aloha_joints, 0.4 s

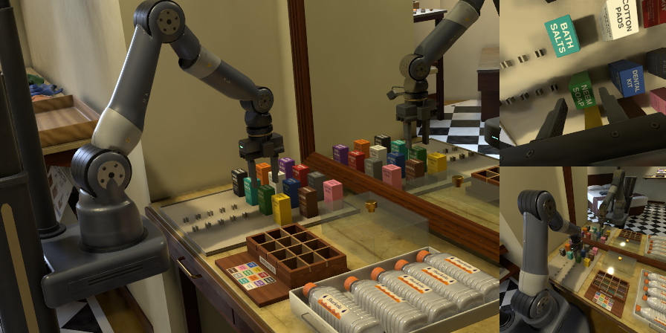R joints -5 37 91 0 51 99, 499 39 99, 0 0 -100, 100 -7 0, 51. Torso joints 366. Base. Camera -308 -1479 700, 43 85 -31, 87 -48 -10
[-0.089, 0.654, 1.594, -0.004, 0.894, 1.733, 0.46, 0.366, 0.000, 0.000, 0.000]

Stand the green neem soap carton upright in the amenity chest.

[-0.086, 0.703, 1.613, 0.001, 0.821, 1.727, 0.26, 0.366, 0.000, 0.000, 0.000]
